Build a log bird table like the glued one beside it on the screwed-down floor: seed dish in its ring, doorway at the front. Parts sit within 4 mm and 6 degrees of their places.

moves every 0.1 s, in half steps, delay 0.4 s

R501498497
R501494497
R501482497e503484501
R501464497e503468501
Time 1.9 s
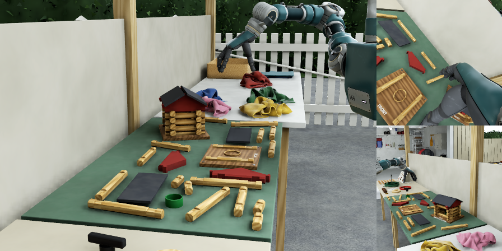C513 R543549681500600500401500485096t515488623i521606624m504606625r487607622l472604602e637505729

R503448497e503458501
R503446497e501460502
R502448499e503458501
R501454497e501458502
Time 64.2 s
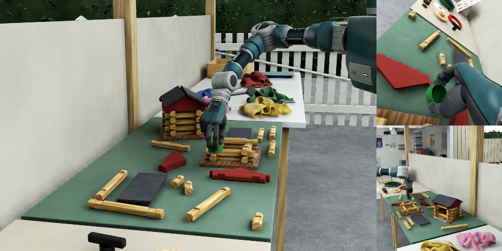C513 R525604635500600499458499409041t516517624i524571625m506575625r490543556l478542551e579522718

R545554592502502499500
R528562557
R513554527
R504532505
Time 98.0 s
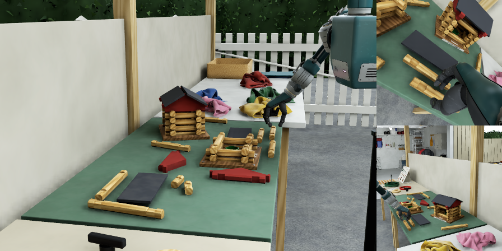C513 R589615743500600500402500521026t515527624i523567626m506567626r490541566l479539560e667505750

R499526498
R501510497
hold
hold
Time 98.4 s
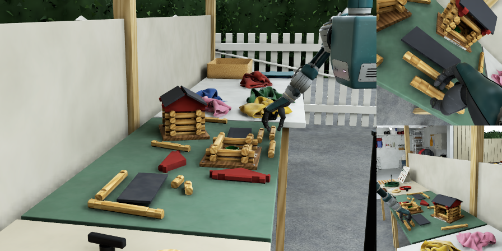C513 R587622744500600500402500521026t515527624i523567626m506567626r490541566l479539560e665512752

Rt500506500i500493500m500494500
hold
Rt500505500i500493500m500494500
Rt500505499i500497499m500498499
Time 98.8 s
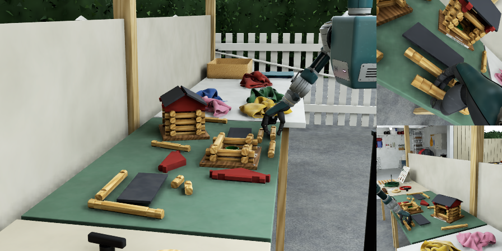C513 R587625744500600500402499521026t515527624i523567626m506567626r490541566l479539560e665514752

Rt501513496i499494497m499495497r500500498l500501498
Rt502521493i498491496m499492496r500500497l501500497
Rt502521493i498490497m499491496r500500497l501500497
Ri499489497m500490496r500500497l501501497
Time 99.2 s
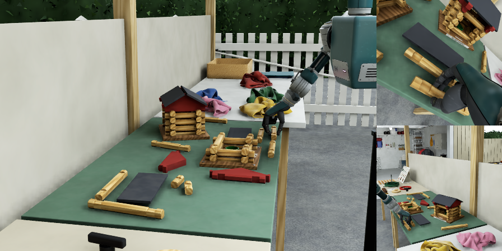C513 R587624744500600500402499521019t515528625i524562626m507563626r490541566l479539560e665514752

R499490498r500500497l501500498
R499472498r500500497l500500498
R493454486500496500500i498489496r500500497l500500498
R482438464500490500500
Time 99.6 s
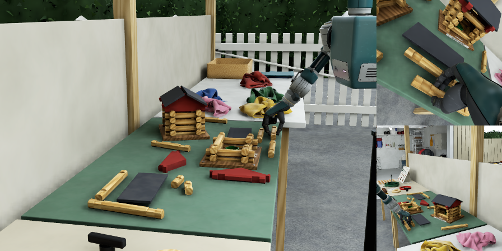C513 R587625744500600500402500521017t515531624i524562626m506563625r490541562l479540556e665514752

R466436436500480500500r500501497l500501498
R454446411500468500500
R443460394500456500500
R441470389500450500500r499501499l500501499
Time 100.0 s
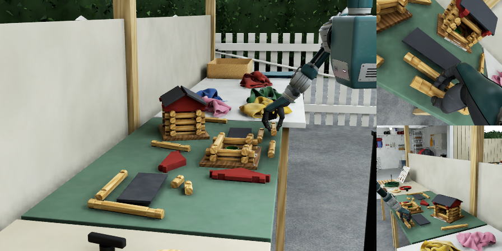C513 R586616741499600500402499518017t515531624i524562626m507563625r490540559l479540553e664506751

R441476384500446500500
R441480384500442500500
R441482384500440500500
R439480385499438503500e409542514
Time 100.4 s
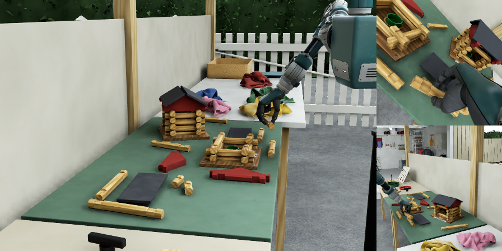C513 R576607721500600500400500490017t515531624i524562626m507563625r490542557l478541552e651500755

R439480385499438503500e421570512
R437480386499438503500e433610509
R441482384499438503500e432640498
R442480382499440503500e421656481
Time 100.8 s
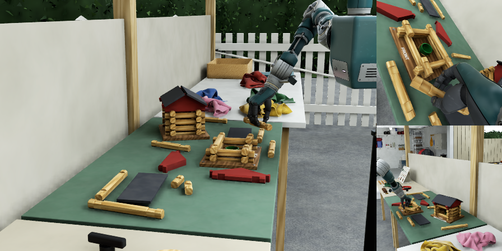C513 R565604698501600500413501451017t515531624i524562626m507563625r490542556l478541551e630505759

R446484382498444501500
R445488380498448501500
R446498386498452501500
R453514396498460501500
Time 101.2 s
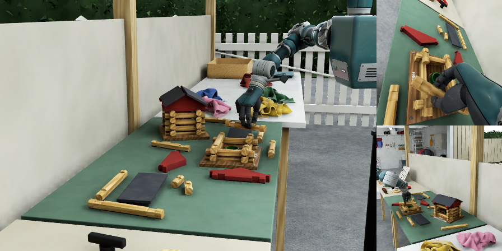C513 R553600675500600500442500419017t515531624i524562626m507563625r490542556l478541551e615532758

R466526421500474500500
R482536455501488502500t503521493r500501499
R496532482
hold
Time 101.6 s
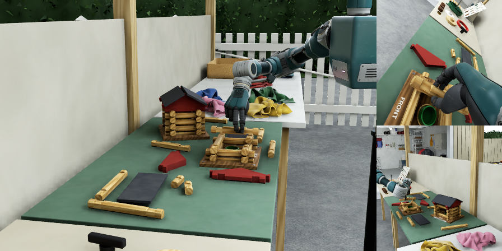C513 R542600653500600499473499404017t515531624i524562626m507563625r490542556l478541551e594557744

hold
hold
R501500497
R502500499
